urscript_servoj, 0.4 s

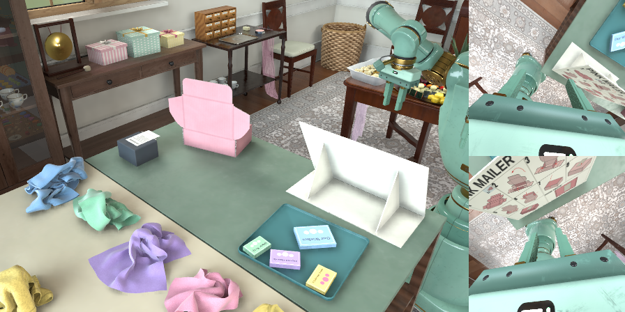R joints 145 34 -114 104 159 -106 94, 450 -160 1126, -1 -1 -100, 0 -100 1, 34. L joints 145 29 -116 98 160 -102 124, 471 136 1122, -1 -1 -100, 57 -82 0, 80. Torso joints 268. Base. Camera 1492 536 1625, -47 -72 -52, -84 54 1
servoj([2.5380, 0.6011, -1.9868, 1.8092, 2.7767, -1.8458, 1.6396]) # right
rq_move(176) # right
servoj([2.5237, 0.5018, -2.0259, 1.7038, 2.7867, -1.7804, 2.1691]) # left
rq_move(69) # left
set_torso([0.268])
set_base([0.000, 0.000, 0.0000])

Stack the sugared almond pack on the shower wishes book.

servoj([2.5389, 0.6003, -1.9866, 1.8100, 2.7772, -1.8455, 1.6408]) # right
servoj([2.5245, 0.5036, -2.0259, 1.7059, 2.7865, -1.7802, 2.1693]) # left
set_base([0.003, 0.021, -0.0508])
